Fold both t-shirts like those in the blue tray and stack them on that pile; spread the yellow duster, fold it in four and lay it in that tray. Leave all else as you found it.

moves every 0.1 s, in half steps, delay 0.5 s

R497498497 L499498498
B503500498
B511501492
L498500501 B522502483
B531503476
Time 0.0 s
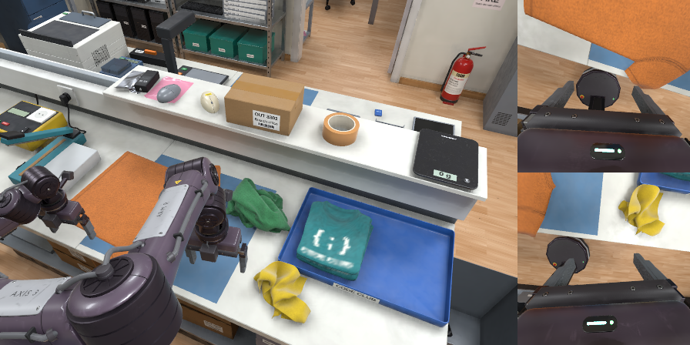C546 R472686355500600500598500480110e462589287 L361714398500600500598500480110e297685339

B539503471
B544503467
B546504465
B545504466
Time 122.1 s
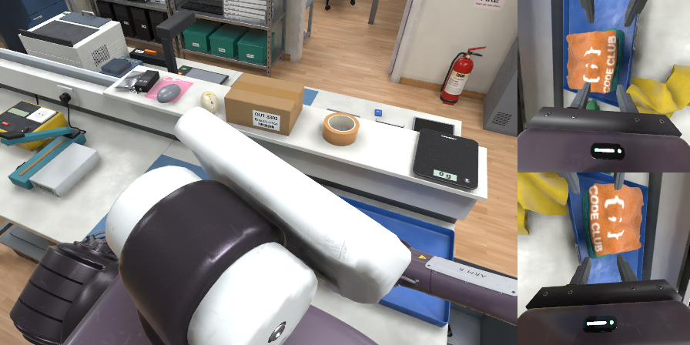C546 R555705368511581557533443575049e605614289 L528705380548579540467558425049e416654337

R499490498
hold
hold
hold
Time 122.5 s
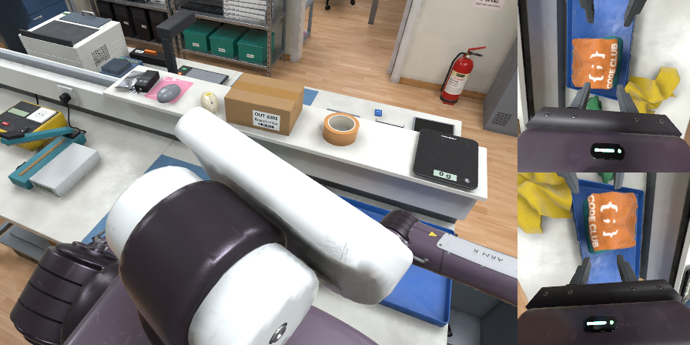C546 R554693366509585552534448579049e606608289 L527692378546582535466552422049e421655339

hold
hold
hold
R499500498
hold
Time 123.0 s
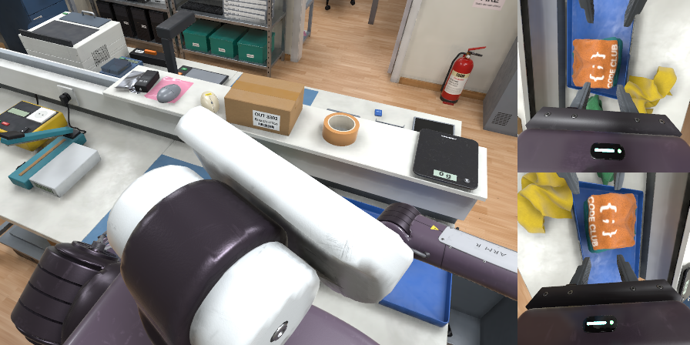C546 R553689366509586550534450580049e606607289 L527689377545583533465550421049e424655340

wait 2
R499502498 L499502498
R499514498e500518500 L499514498e504518501
R500532498e500534500 L499530498e506536501
R500544498e500544500 L499544498e502544500
R500550500e498548500 L500550500e498542500
R499548498e498546500 L499548498e498540500
R499538498e500540500 L499540498e502540500
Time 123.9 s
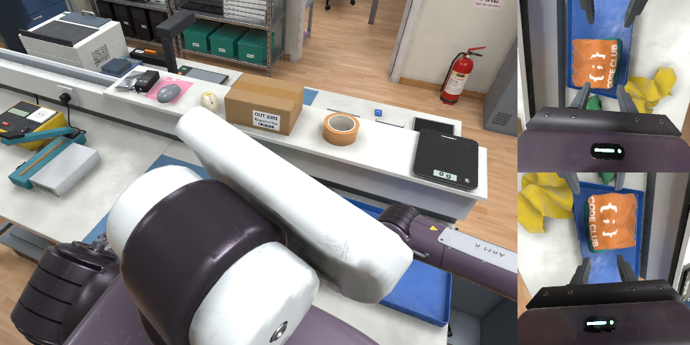C546 R553690366509586550534450580049e606607289 L527690377545583533465550421049e424655340

R499536498e500538500 L499536498e503540503
R499534498e500538502 L499534498e505540503
R499524498e500534502 L500524498e511538507
R498508500
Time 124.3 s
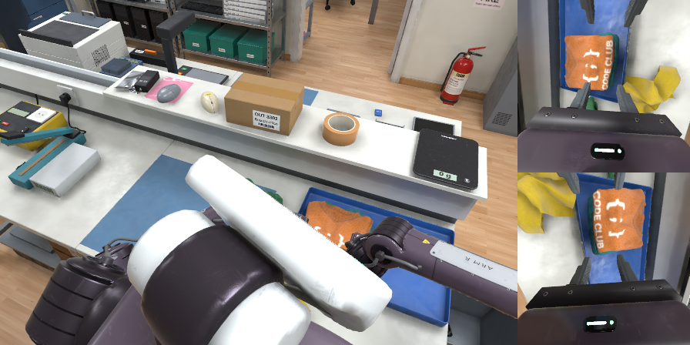C546 R553700366509586550534450580049e606616289 L527699377544583533465550421049e424663339

L499500498
R499498498
hold
hold
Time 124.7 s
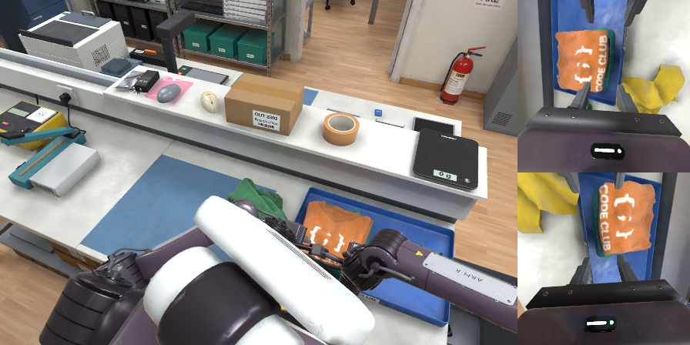C546 R553709366509586550534450580049e606625289 L527709377544583533465550421049e423672339

R502500507495500503504 L504500507495498505504
R504500517490500506509 L508500517490498508509
R506498526485500509500 L511500523487498511500e555482537
R505498528483500510513 L510500525486498515512e555464551
